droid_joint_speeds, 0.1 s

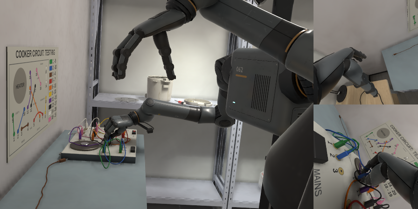R joints -28 32 28 110 83 -36 -72, 453 -532 63, 59 -21 -78, 77 44 47, 0, tips 14 35 124, 24 55 125, 6 45 63, -13 42 57. L joints 63 71 -31 124 71 -97 60, 547 183 416, 0 0 -100, -100 0 0, 96, tips 17 13 122, 29 -106 123, 6 -107 125, -18 -107 121. Torso joints 733. Base. Camera 769 811 468, -37 -91 -17, -93 36 8

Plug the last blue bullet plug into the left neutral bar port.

[0.01, -0.01, -0.01, -0.04, 0.03, 0.00, -0.05, 1.00, 0.000, 0.000, 0.000, 0.000, 0.000, 0.000, 0.000, 0.000, 0.000, 0.000, 0.000, 0.000, 0.02, -0.02, -0.02, -0.01, -0.01, -0.01, 0.00, 0.00, 0.000, 0.000, 0.000, 0.000, 0.000, 0.000, 0.000, 0.000, 0.000, 0.000, 0.000, 0.000, 0.000, 0.000, 0.000, 0.00]
